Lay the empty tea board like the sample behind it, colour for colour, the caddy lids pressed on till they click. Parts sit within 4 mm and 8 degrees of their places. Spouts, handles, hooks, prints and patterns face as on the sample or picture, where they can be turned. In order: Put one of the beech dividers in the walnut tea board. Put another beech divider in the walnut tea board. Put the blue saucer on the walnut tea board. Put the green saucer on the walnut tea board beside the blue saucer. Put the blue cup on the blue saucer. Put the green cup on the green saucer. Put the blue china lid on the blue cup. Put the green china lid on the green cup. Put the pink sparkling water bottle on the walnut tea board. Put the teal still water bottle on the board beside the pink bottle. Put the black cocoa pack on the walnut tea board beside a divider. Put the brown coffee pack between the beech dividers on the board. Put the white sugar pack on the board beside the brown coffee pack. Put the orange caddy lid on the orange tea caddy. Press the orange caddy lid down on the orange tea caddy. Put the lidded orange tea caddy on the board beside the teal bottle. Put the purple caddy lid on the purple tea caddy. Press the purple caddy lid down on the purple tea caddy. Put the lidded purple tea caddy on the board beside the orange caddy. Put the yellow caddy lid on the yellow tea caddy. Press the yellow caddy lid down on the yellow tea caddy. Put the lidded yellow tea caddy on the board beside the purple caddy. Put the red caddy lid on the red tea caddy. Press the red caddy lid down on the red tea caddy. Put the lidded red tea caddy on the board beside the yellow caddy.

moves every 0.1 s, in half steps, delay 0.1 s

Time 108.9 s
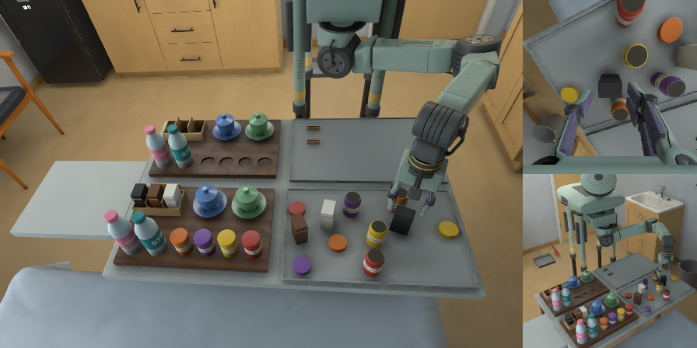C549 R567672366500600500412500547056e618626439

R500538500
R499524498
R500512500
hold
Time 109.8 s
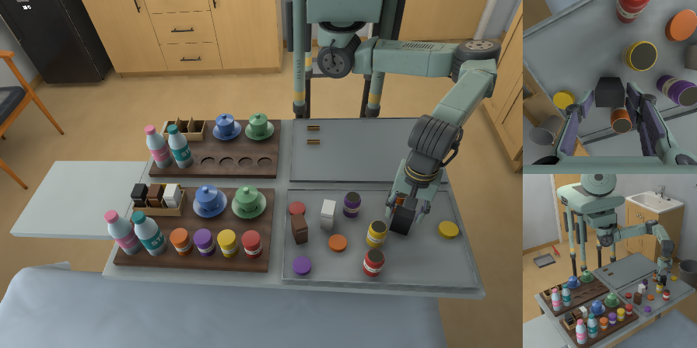C549 R567679366500600500411500547047e618629439

hold
hold
R500498500
R500486500
R500470500
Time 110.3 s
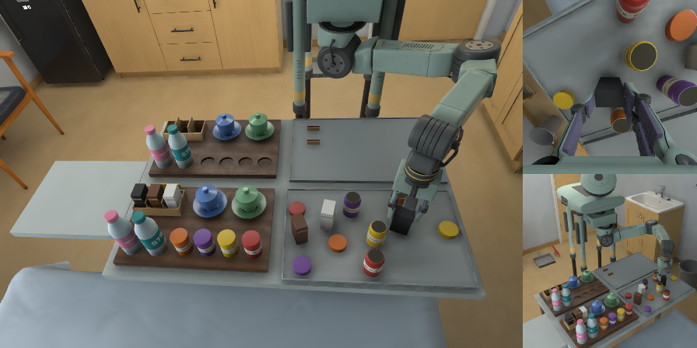C549 R567678366500600500411500547044e618629439

R497442500
R494422502
R476420515500504500500
R454432529500510500500
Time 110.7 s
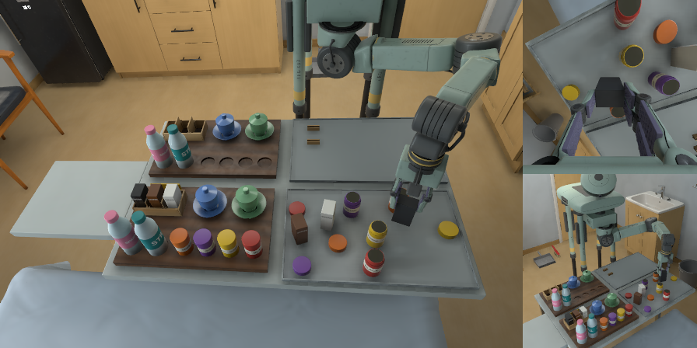C549 R565664367500600500412500547044e616622439

R432442543500514500500
R420448550500516500500
R410464557502520499500
R404486559502520499500
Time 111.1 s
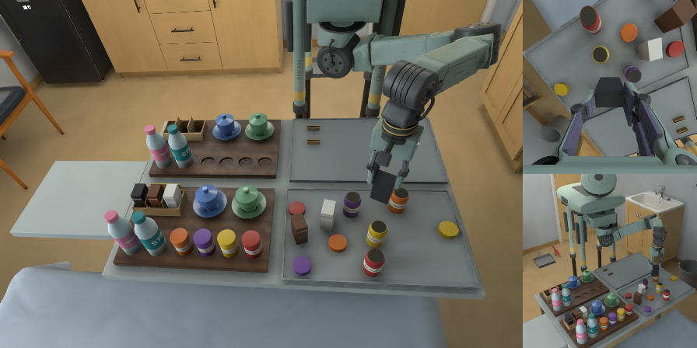C549 R549653377501600500418501558044e612615437

R403498560501520502500
R403500560501520502500
R401500561501520502500
R403502560501520502500
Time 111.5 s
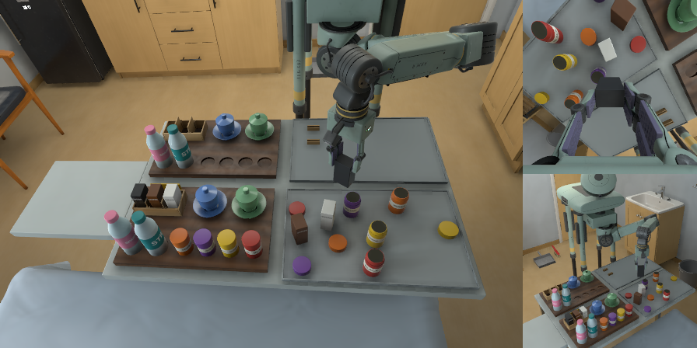C549 R529653390501600500427501569044e606611431

R402500563501520502500
R405500561501520502500
R399500563501522502500
R403500560501520502500
